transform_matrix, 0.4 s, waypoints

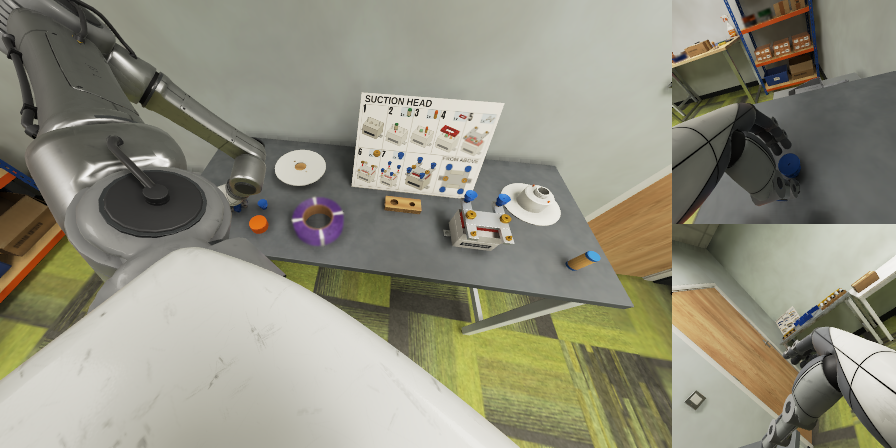R 378 -477 326, 94 30 -17, 31 -95 7, 104, tips 9 -10 133, 25 112 135, 7 113 135, -11 113 131. L 263 592 33, 20 22 -96, 73 -68 0, 44, tips 14 -21 134, 26 -81 135, 7 -81 136, -11 -43 71. Base. Head 38 57. Camera 108 44 620, 43 34 -84, 62 -79 0
right matrix: 0.146 0.313 0.938 0.378 0.116 -0.947 0.298 -0.477 0.983 0.065 -0.174 0.326; gripper: 0.104; thumb: 0.009 -0.010 0.133; index: 0.025 0.112 0.135; middle: 0.007 0.113 0.135; ring: -0.011 0.113 0.131
left matrix: 0.654 0.730 0.198 0.263 0.697 -0.683 0.216 0.592 0.293 -0.003 -0.956 0.033; gripper: 0.044; thumb: 0.014 -0.021 0.134; index: 0.026 -0.081 0.135; middle: 0.007 -0.081 0.136; ring: -0.011 -0.043 0.071
base: 0.000 0.000 0.000
head: 0.664 0.987

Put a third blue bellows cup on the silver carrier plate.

right matrix: 0.145 0.313 0.939 0.378 0.116 -0.947 0.298 -0.477 0.983 0.066 -0.174 0.326
left matrix: 0.654 0.730 0.199 0.263 0.698 -0.683 0.215 0.593 0.293 -0.002 -0.956 0.026
head: 0.662 0.987
